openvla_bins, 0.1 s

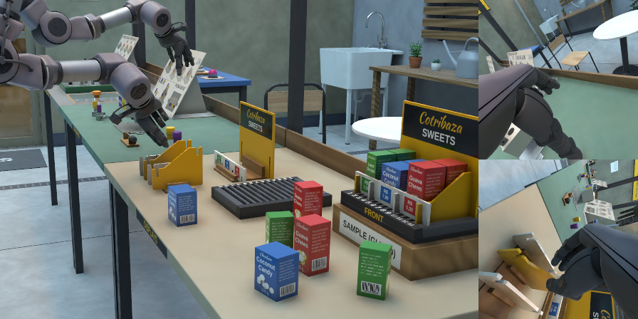R -202 -48 1589, 52 75 41, -38 -23 90, 21, tips 15 29 124, 22 65 126, 5 65 125, -11 40 67, -27 38 60. L -184 -309 2028, 19 91 37, -21 40 -89, 96, tips 15 12 123, 26 -105 124, 5 -106 125, -16 -106 122, -40 -102 103. Base. Camera 460, 1 -97 -25

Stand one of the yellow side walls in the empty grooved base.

131 133 130 128 128 128 22 129 135 126 127 124 127 128 125 126 128 128 126 128 129 127 128 128 128 128 128 128 255 128 128 128 128 128 128 128 128 128 128 128 128 128 128 128 128 128 128
